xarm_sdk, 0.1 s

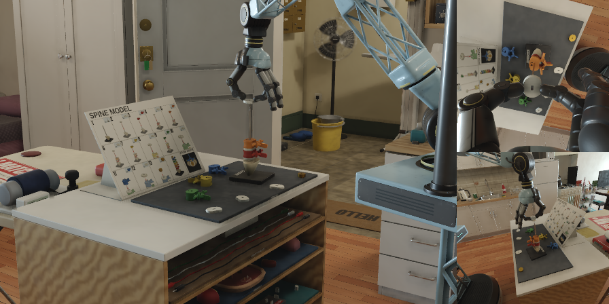R 765 64 284, 5 3 -100, -91 -42 -6, 27, tips 0 -28 158, 30 94 176, 0 22 160, -30 95 176. Base. Camera -864 1511 638, 75 -62 -24, -64 -77 0
arm.set_servo_cartesian([765.0, 64.3, 284.3, -176.6, 0.1, -65.3])
arm.set_gripper_position(149)
arm.move_thumb(0.0, -27.7, 158.2)
arm.move_index(30.3, 94.2, 176.2)
arm.move_middle(0.0, 22.2, 160.3)
arm.move_ring(-30.3, 94.6, 176.1)
base.move(0.0, 0.0, 0.0)

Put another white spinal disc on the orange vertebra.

arm.set_servo_cartesian([768.1, 58.4, 278.1, -174.8, -0.2, -65.3])
arm.set_gripper_position(66)
arm.move_thumb(0.0, -20.6, 155.1)
arm.move_index(30.3, 95.1, 176.3)
arm.move_middle(0.0, 11.4, 155.3)
arm.move_ring(-30.3, 94.3, 176.2)
base.move(-0.2, 0.0, 0.0)
